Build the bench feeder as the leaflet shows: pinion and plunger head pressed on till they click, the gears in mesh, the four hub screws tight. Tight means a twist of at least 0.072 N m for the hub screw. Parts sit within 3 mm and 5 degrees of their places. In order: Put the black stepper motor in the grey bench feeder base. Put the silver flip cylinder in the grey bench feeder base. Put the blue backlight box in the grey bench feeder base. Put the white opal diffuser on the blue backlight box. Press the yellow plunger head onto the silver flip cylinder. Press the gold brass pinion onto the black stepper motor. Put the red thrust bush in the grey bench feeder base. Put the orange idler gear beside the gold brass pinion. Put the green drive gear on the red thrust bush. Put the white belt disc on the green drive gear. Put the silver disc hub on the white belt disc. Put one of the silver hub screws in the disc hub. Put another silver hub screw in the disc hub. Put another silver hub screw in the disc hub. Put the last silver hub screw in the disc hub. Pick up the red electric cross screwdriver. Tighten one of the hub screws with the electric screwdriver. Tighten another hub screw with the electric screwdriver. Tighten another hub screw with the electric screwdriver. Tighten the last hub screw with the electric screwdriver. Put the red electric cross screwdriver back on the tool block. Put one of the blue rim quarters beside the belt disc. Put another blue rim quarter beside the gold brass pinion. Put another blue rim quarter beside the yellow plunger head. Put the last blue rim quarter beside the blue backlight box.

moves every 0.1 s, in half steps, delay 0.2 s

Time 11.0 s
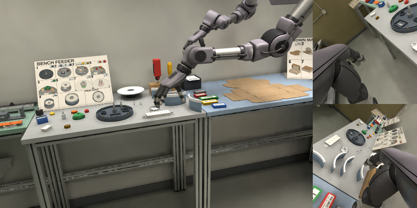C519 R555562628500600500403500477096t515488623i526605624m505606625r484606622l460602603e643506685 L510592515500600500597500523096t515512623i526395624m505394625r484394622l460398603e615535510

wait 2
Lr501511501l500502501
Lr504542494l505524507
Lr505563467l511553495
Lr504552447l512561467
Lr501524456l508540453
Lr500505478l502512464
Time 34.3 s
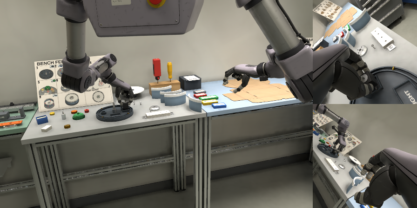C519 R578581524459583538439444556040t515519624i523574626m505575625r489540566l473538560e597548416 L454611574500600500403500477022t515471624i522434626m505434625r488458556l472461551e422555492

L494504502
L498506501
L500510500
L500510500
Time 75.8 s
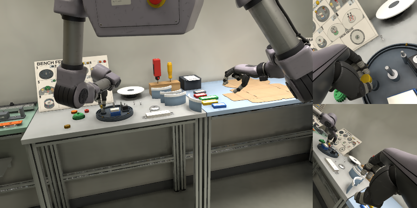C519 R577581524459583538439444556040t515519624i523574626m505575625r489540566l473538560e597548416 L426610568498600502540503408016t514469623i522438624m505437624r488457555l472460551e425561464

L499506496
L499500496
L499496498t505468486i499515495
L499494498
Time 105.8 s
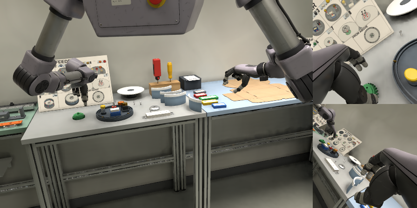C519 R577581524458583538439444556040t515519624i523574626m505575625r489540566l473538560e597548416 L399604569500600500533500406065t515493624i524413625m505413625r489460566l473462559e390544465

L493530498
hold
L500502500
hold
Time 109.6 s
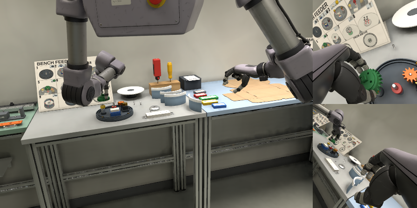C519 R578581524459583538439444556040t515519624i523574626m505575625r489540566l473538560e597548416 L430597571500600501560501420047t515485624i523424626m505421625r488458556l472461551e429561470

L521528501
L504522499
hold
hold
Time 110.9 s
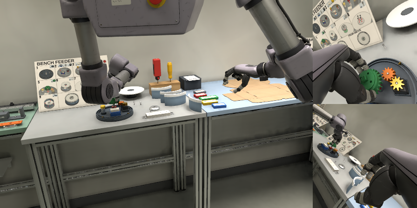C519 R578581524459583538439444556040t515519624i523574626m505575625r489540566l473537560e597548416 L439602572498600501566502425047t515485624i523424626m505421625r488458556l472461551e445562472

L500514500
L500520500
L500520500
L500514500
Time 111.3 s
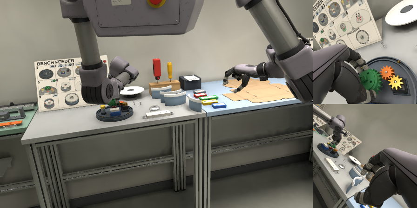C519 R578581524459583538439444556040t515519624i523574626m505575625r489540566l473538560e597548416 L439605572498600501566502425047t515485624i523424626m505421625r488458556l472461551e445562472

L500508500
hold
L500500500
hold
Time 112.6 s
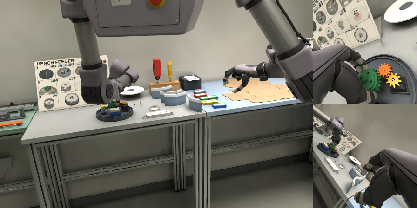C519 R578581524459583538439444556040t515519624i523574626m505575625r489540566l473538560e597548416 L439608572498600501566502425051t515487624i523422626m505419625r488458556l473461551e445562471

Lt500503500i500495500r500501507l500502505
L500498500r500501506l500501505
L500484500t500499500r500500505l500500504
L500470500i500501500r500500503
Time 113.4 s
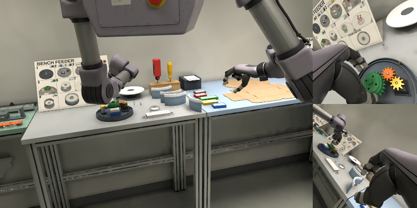C519 R578581524459583538439444556040t515519624i523574626m505575625r489540566l473538560e597548416 L439601572498600501566502425061t515491624i524415626m505415625r489460566l473462559e445562472

L500484500
hold
hold
hold
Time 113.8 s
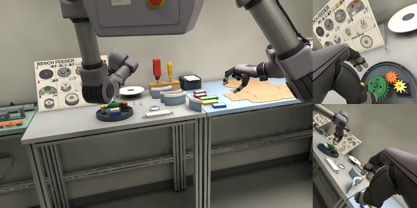C519 R578581524459583538439444556040t515519624i523574626m505575625r489540566l473538560e597548416 L439596572498600501566502425061t515491624i524415626m505415625r489460566l473462559e445562472

B501499501
B505494505
B510486511
B515479516
B520472521
L501500502 B525466526
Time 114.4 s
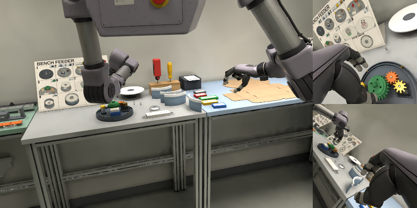C519 R580581528458583537438444555040t515519624i523574626m505575625r489540566l473538560e603548421 L440596572498600501568502426061t515491624i524415626m505415625r489460566l473462559e451562473

B529461531
B533456534
B536452537
B538450539
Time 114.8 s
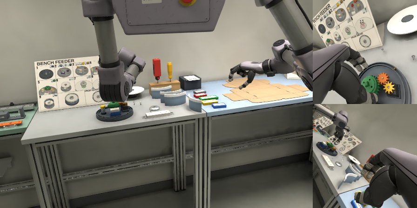C519 R589581539455583534434444550040t515519624i523574626m505575625r489540566l473538560e618548433 L446596573498600501573502431061t515491624i524415626m505415625r489460566l473462559e462562475

B540448542
B542446543
B542445543
B541445543
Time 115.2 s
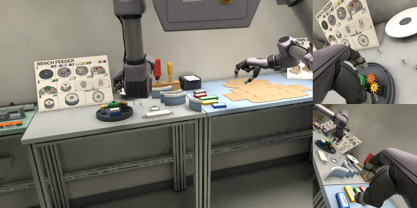C519 R601581560451583528429444542040t515519624i523574626m505575625r489540566l473538560e643548458 L456596577498600501580502441061t515491624i524415626m505415625r489460566l473462559e483562482

B542445544
B540448541
B537452538
B534455536
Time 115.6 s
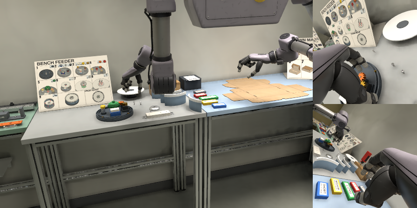C519 R614581588448583521423444531040t515519624i523574626m505575625r489540566l473538560e672548497 L468596583498600500588502453061t515491624i524415626m505415625r489460566l473462559e511562494

B530459532
B527464528
B522470523
B518476519
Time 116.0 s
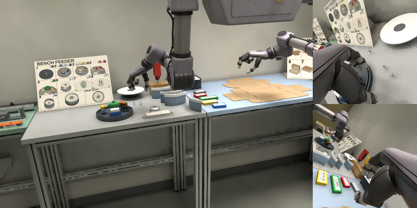C519 R620581608446583515421444523040t515519624i523574626m505575625r489540566l473538560e686548523 L475596588498600500593502463061t515491624i524415626m505415625r489460566l473462559e526562504

B512483513
B507489508
hold
hold
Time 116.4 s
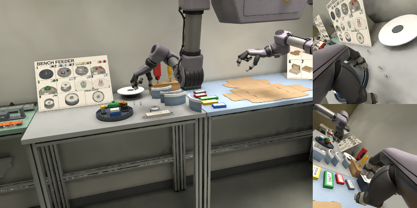C519 R622581619445583513420444519040t515519624i523574626m505575625r489540566l473538560e692548534 L478596592498600500595502467061t515491624i524415626m505415625r489460566l473462559e532562508

hold
hold
hold
hold
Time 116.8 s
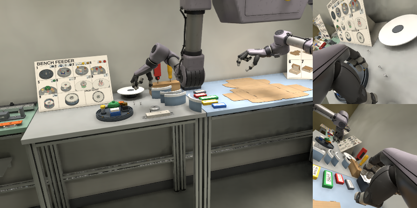C519 R621581619445583513420444519040t515519624i523574626m505575625r489540566l473538560e692548534 L478596591498600500595502468061t515491624i524415626m505415625r489460566l473462559e532562508

L498506501488520504500t500499500m500501500
L500512503478538507500t500497500i500503500m500503500
L501514504472548509500t500495500i500501500m500502500
L501516504472552509500t500499500
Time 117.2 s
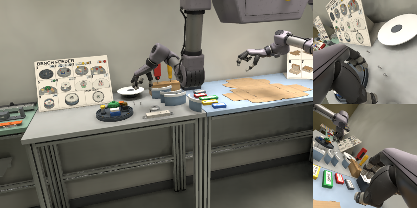C519 R622581619445583513420444519040t515519624i523574626m505575625r489540566l473538560e692548534 L478596591497600497592502462061t515491624i524415626m505415625r489460566l473462559e532562508

L498516504472552509500t500498500i500502500m500503500
L497514502470552510500t500497500i500502500m500502500
L496514505471552512500t501492499i500504499m500504499r500500498l500500498
L496514505473552514500t500498500i500502500m500502500r500500501l500501500
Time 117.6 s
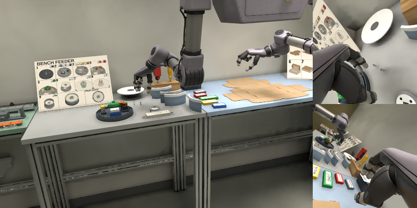C519 R622581619445583513420444519040t515519624i523574626m505575625r489540566l473537560e692548534 L477600591482596477568495427055t515488624i524417626m505418625r489460566l473462559e531562510

L496512505473552514500t500499500i500504500m500504500r500500501
L494512505473552514500t500498500i500502500m500502500r500500501l500500501
L493510508473554514500t500499500i500501500m500501500
L492510509474552515500t500497500i500503500m500503500
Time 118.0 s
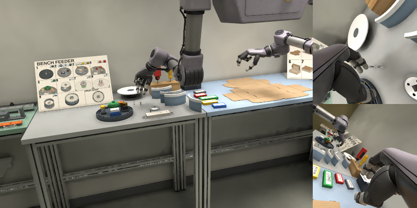C519 R622581619445583513420444519040t515519624i523574626m505575625r489540566l473538560e692548534 L476602592464588468541484410048t515484624i523420626m505421625r489460566l473463559e532562511

L490510510474552515500i500502500m500501500
L490510510472554516500t500494499i500504499m500504499r500500498l500500498
L491508512475552517500t500499500i500502500m500502500r500501500l500500501
L493508513475552517500m500501500r500500501l500500501
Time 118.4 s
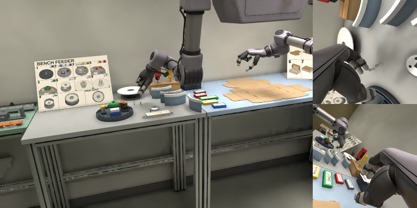C519 R622581619445583513420444519040t515519624i523574626m505575625r489540566l473538560e692548534 L473604594439574471501465406042t515481624i523424625m505424625r489460566l473462559e531562513

L491506515476554518500t500496500i500503500m500502500r500500499l500499500
L491506517478554520500t500499500i500502500m500502500r500499500l500500501
L491508517478554520500t500496500i500504500m500504500l500501500
L492506519476554521500t499500500i500501500m500500501r500500501l500501500
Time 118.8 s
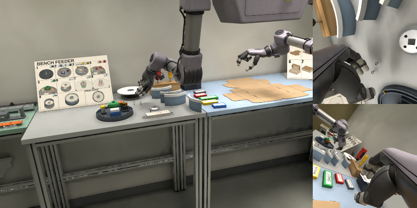C519 R622581619445583513420444519040t515519624i523574626m505575625r489540566l473538560e692548534 L470605598423562485475449418039t515480624i523426625m505426625r489460566l473462560e531561514

L492506519476552521500t500495500i500503500m500502500r500500499l500500498
L494506522478552520500t500499500m500502500r500500501l500499500
L497506522479552522500t500497500i500504500m500505500
L497504525478554524500t500497500i500504500m500505500r500500501l500500501
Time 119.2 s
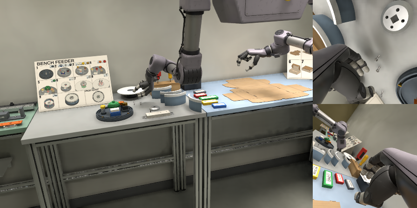C519 R622581619445583513420444519040t515519624i523574626m505575625r489540566l473538560e692548534 L468606603413548509456430443033t515476624i523429625m505428625r489460566l473463559e531561515

L498504524478554524500i500504500m500505500
L498504524480554523500t500497500i500503500
L501506524480552523500t500497500r500500499
L502506526481552525500t500501500r500501500
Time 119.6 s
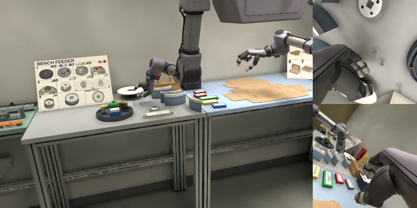C519 R622581619445583513420444519040t515519624i523574626m505575625r489540566l473538560e692548534 L468607610416535541454414478023t515472624i522434625m505434625r489460566l473462560e530561516

L504506525482552526500t500499500i500501500m500501500
L504508522481552528500t500495499i500503499m500503499r500500499l500500499
L504512522482548526500t500499500i500501500m500501500r500499500l500501500
L503518520484544522500i500499500m500499500l500500501
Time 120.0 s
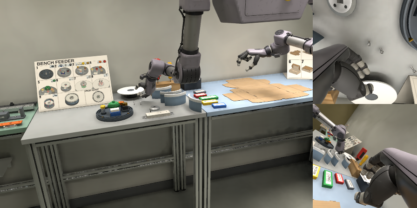C519 R622581619445583513420444519040t515519624i523574626m505575625r489540566l473538560e692548534 L469608616429528564466406504021t515471624i522436625m505435625r489460566l473462560e530561517

L503526513491528512500r500500501l500500501
L503532508498510504500
L504524502
hold
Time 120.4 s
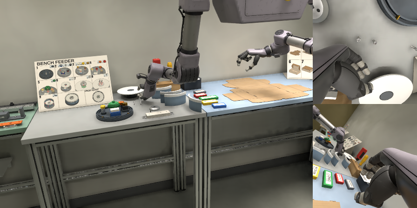C519 R622581619445583513420444519040t515519624i523574626m505575625r489540566l473538560e692548534 L470613621447526581486403522019t515470624i522436625m505435625r489460566l473463560e528560519

hold
Lm500498501
L500504500
L493502511m500497501
L484502522
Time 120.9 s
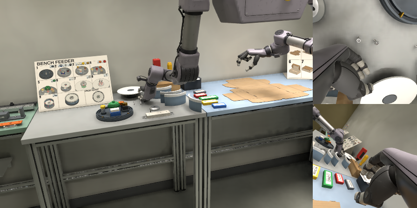C519 R621581619445583513420444519040t515519624i523574626m505575625r489540566l473538560e692548534 L471614621447526581486403522019t515470624i522435625m505437625r489460566l473463560e528560519

L479502529m500496501
L479502529
L482502526
L486502521m500496500
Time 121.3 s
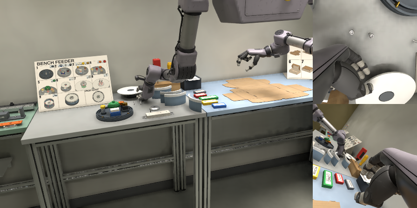C519 R622581619445583513420444519040t515519624i523574626m505575625r489540566l473538560e692548534 L467614627447526581486403522019t515470624i522435625m505437625r489460566l473463560e525558526

L491502512
hold
L499504498
Lt500499500i500501500m500500501
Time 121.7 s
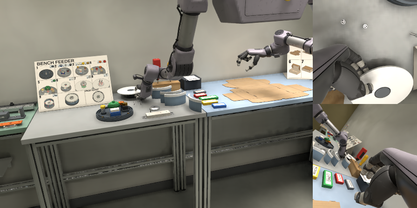C519 R622581619445583513420444519040t515519624i523574626m505575625r489540566l473538560e692548534 L465614630447526581485404522020t515470624i522435625m505436625r489460566l473463560e524556530

Lt500496500i500504500m500504500
Lm500505500
Li500504500m500505500
Lt500497500i500504500m500505500
Lt500497500i500504500m500505500
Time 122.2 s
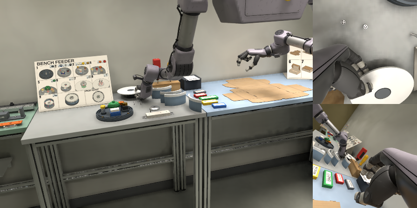C519 R622581619445583513420444519040t515519624i523574626m505575625r489540566l473537560e692548534 L465615630447526581485404522014t515468624i522438625m505439625r489460566l473463560e524556530

Lt500497500i500504500m500505500
Lt500497500i500505500m500505500
Lt500497500i500505500m500504500
Lt500500501i500505500m500500499
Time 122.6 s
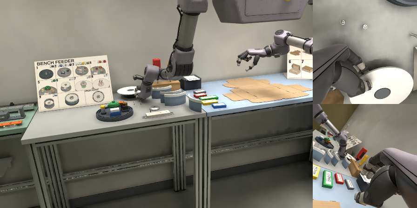C519 R622581619445583513420444519040t515519624i523574626m505575625r489540566l473538560e692548534 L465615630447526581486403522005t515464624i521443625m505445625r489460566l473463560e524556530

Lt501494498i500503499m500504498r500500499l500500499
Lt502478491i499509496m500511494r500500497l500500498
Lt505465482i499515492m500518490l500500497
Lt505463479i499518490m500519488r500500497
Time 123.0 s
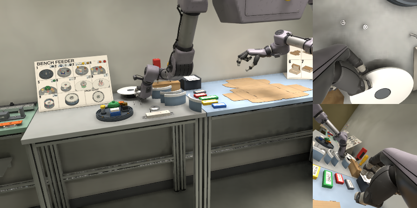C519 R622581619445583513420444519040t515519624i523574626m505575625r489540566l473538560e692548534 L465615630447526581486403521002t515464625i521447626m505447625r489460566l473462560e524556530

L499500498501500502500i499518491m500520488r500500497l500500497
L499500498507500512500t506465480
L499500498514500522500r500500497l500500498
L502496499520500525500i498519491r500500497l500500498
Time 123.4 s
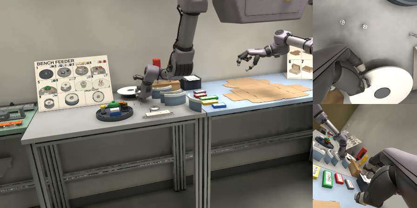C519 R622581619445583513420444519040t515519624i523574626m505575625r489540566l473538560e692548534 L465614630447525581486403521000t514460623i521447625m505448625r489460562l473462557e524556530

L502490499521500527500
L502482499521502527500m500518489r500499497l500499498
L503476500518504524500
L503460500511502514500
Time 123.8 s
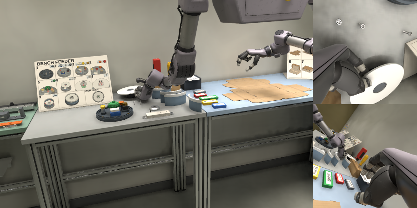C519 R622581619445583513419444519040t515519624i523574626m505575625r489540566l473538560e692548534 L464612630443502582506400507000t516461623i521447625m505450624r489460559l473462554e525558526

L500440500t505464480m500516490r500499499l500499498
L500426500
L499420496501500502500
L498416484501500502500
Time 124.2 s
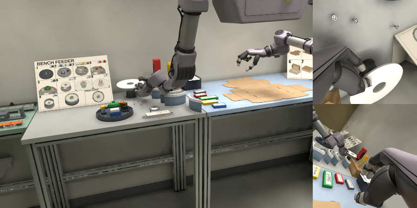C519 R622581619445583513420444519040t515519624i523574626m505575625r489540566l473538560e692548534 L465602630445492583515401500000t516461624i521447625m505450624r488458557l473461552e527560521

L495424471
L491446443501492502500
L487470421501484502500
L487500409500484500500
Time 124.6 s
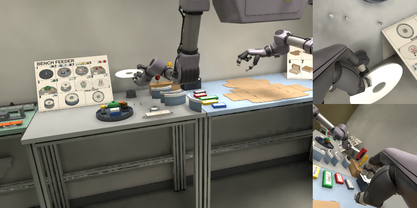C519 R622581619445583513420444519040t515519624i523574626m505575625r489540566l473538560e692548534 L464585625445492583515401500000t516461624i521447625m505450624r488458556l472461551e529562512

L486522407501484502500
L485534405501484502500
L486538404501486502500
L486538404501486502500
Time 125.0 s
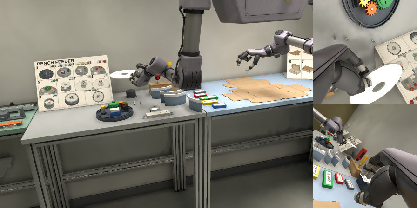C519 R622581619445583512420444519040t515519624i523574626m505575625r489540566l473538560e692548534 L461586605435492576515401502000t516461624i521447625m505450624r488458556l472461551e528562496

L486538407501486502500
L486540407500486500500
L486540407500486500500
L487536411501486502500
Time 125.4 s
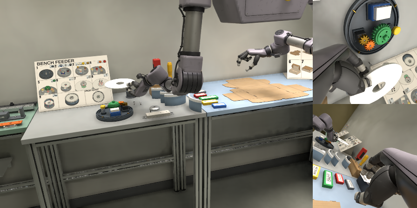C519 R622581619445583512420444519040t515519624i523574626m505575625r489540566l473538560e692548534 L457595584428491569515401503000t516461624i521447625m505450624r488458556l472461551e525560480

L490532422501488502500
L492526438500490500500
L493518455500492500500t504464480i498519490m500515491r500499499l500499500
L496508478
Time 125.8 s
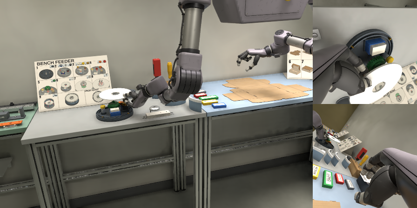C519 R622581619445583512420444519040t515519624i523574626m505575625r489540566l473538560e692548534 L455602565422491561515401505000t516461624i521447625m505450624r488458556l472461551e523556469

L498502494
hold
L500500500
hold
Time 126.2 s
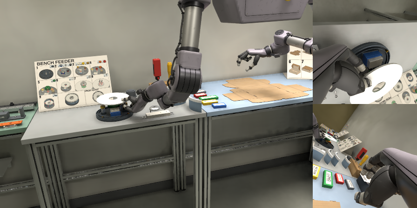C519 R622581619445583513420444519040t515519624i523574626m505575625r489540566l473538560e692548534 L454604560420491559514401505000t515461624i521448625m505450624r488457555l472460551e522556467

L499504498496500498500
L497508500491500495500
L497514500
L500518500
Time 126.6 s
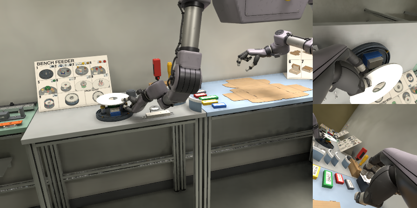C519 R622581619445583513420444519040t515519624i523574626m505575625r489540566l473538560e692548534 L453605560420494560513401507000t515461624i521448625m505450624r488457555l472460551e522556467

L502514499
L500508500499500498500
L498502501496500495500
L498500501494500492500
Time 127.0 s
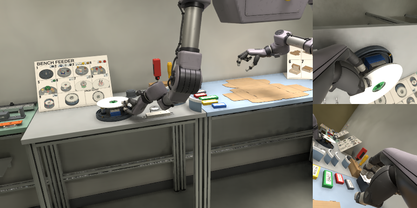C519 R622581619445583513419444519040t515519624i523574626m505575625r489540566l473538560e692548534 L453608560420496560512401509000t515461624i521448625m505450624r488457555l472460551e523556468

L500498500491500489500
L500500500489500486500
L498500501489498486500
L498498501489498486500
